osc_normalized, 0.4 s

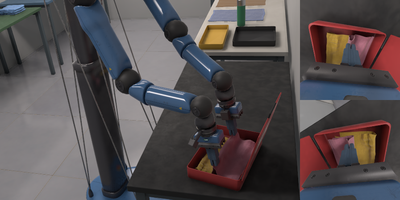R 588 -302 70, 18 -1 -98, -98 6 -18, 2. L 599 -99 69, 18 -1 -98, 98 -6 18, 2. Base. Camera 934 -1308 923, -44 76 -48, 89 44 -11

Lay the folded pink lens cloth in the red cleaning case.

[-0.236, 0.013, -0.215, 0.001, 0.091, 0.001, 0.99, -0.232, 0.015, -0.219, 0.001, 0.085, 0.003, 1.00, 0.000, 0.000, 0.000]
